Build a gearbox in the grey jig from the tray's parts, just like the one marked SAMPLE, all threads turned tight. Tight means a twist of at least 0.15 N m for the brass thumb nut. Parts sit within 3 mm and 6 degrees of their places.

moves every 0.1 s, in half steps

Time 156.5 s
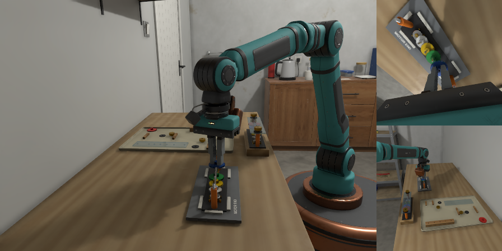C516 R515577407500600500415500553010

R502512503
R502512503
R501512502
R501512502
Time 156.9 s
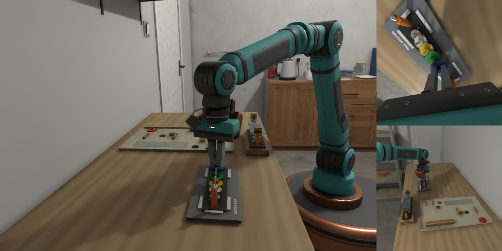C516 R515579407500600500415500553010

R501512502
R501508502
hold
hold
hold
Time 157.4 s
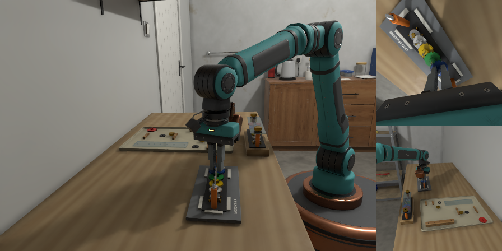C516 R515581407500600500415500553010

R501496502500502500510
R501496502500502500508
R501494502
R502492503
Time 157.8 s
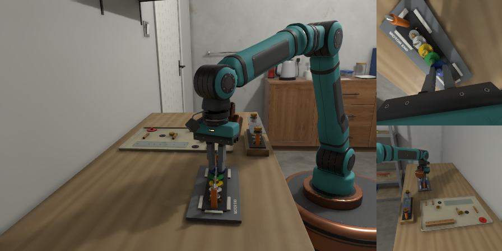C516 R515581407500600500416500554018

R502476503
R500460507
R487450532
R473452562
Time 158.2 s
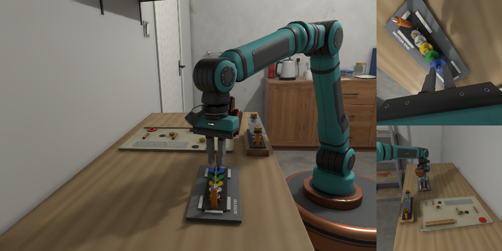C516 R515576408500600500416500554018

R459466595
R449480613
R446492623
R444498624
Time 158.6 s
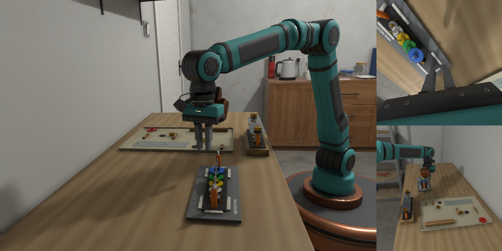C516 R507572425501600500416501554018

R445498625
R446496623
R445496625501500502500
R444496624
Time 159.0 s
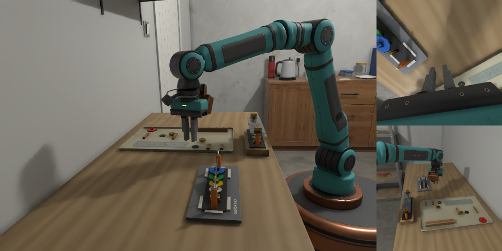C516 R497572446501600500416501554018

R445498625
R444498624
R445498625
R445498625
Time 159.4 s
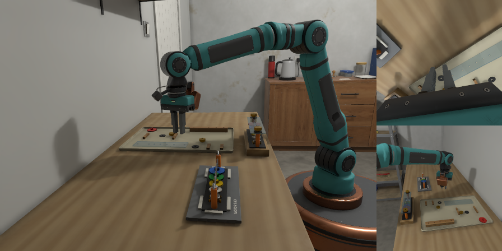C516 R487572467500600500416500554018

R447496624
R445496623
R445496623
R444498624
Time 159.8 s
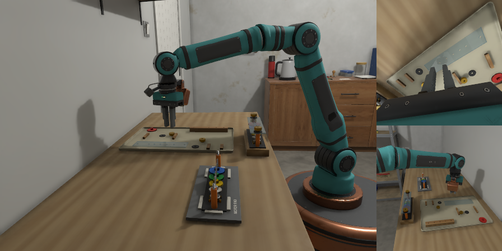C516 R479572485500600500416500554018

R444498624
R444498624
R445498623
R445498623
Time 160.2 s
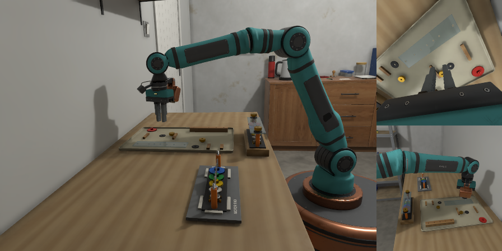C516 R468572509500600500416500554018

R445498623
R445496623
R446498620
R449500613
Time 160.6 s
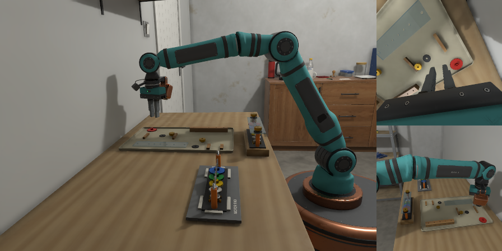C516 R458572530500600500416500554018

R462508589
R475514561
R489514531
hold
